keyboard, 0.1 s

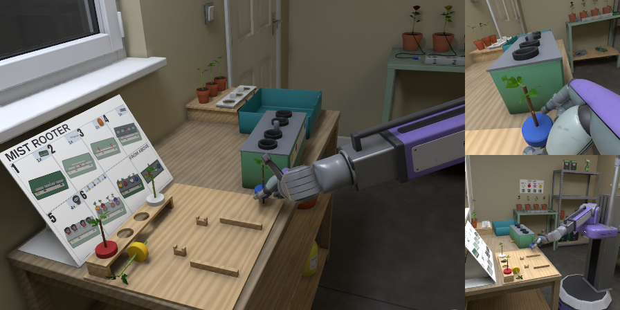R 59 563 930, -61 66 43, 57 0 82, 32, tips 15 13 122, 15 83 123, 6 37 87, -9 31 78, -19 32 71. Camera 616, -2 44 90, 100 5 0

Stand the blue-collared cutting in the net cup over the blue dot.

> x2 thumb 0 3 0 index 0 -1 0
